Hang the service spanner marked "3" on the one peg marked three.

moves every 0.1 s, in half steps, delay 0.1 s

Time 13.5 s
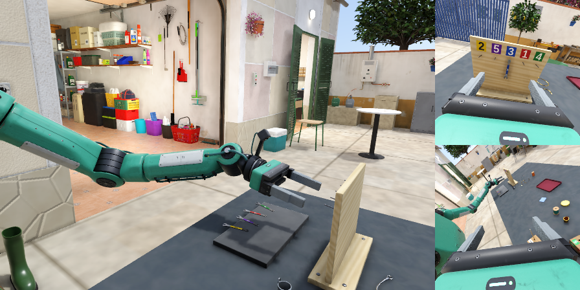C514 R384515231565538566556535425110e301573204 L554564392579521442440500420110e423568444

L461482528513500517500
hold
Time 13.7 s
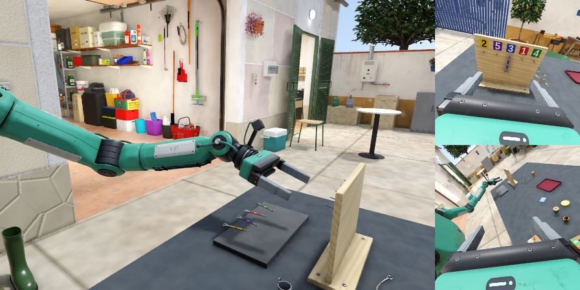C514 R384515231565538566556535425110e301573204 L549562396577530444441500419110e420563453

hold
hold
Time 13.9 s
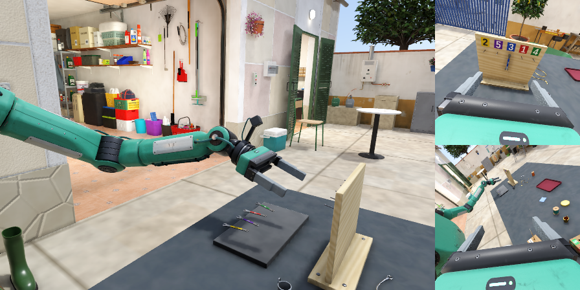C514 R384515231565538566556535425110e301573204 L548561397576533444441500420110e419561456

L498496500
hold
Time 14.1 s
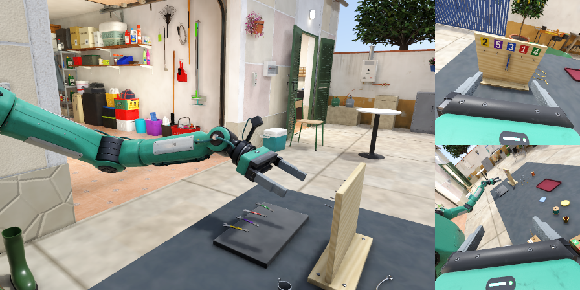C514 R384515231565538566556535425110e301573204 L548561397576533444441500420110e419561456

hold
hold
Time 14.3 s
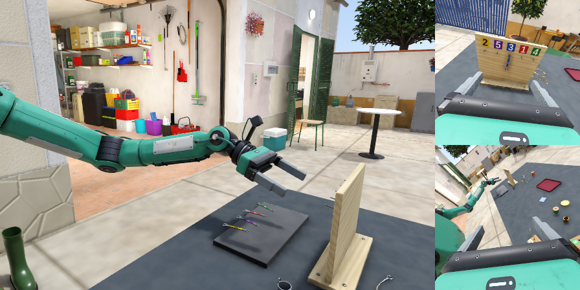C514 R384515231565538566556535425110e301573204 L548561397576533444440500420110e419561456

hold
hold
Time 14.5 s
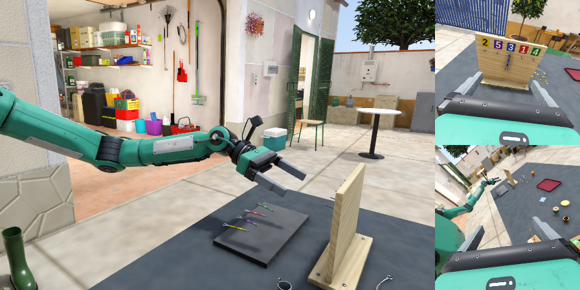C514 R384515231565538566556535425110e301573204 L548561397576533444440500420110e419561456

hold
hold
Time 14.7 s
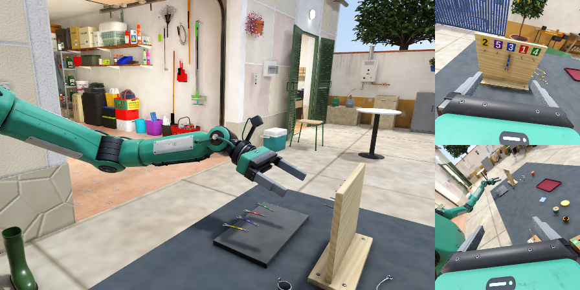C514 R384515231565538566556535425110e301573204 L548561397576533444440500420110e419561456

hold
hold
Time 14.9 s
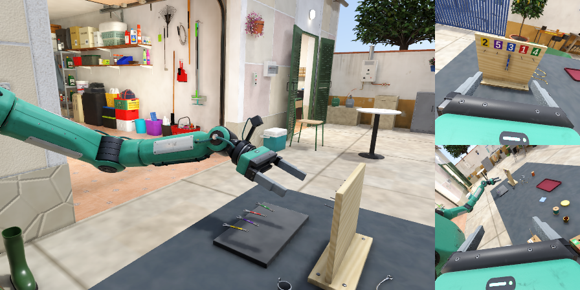C514 R384515231565538566556535425110e301573204 L548561397576533444440500420110e419561456

done
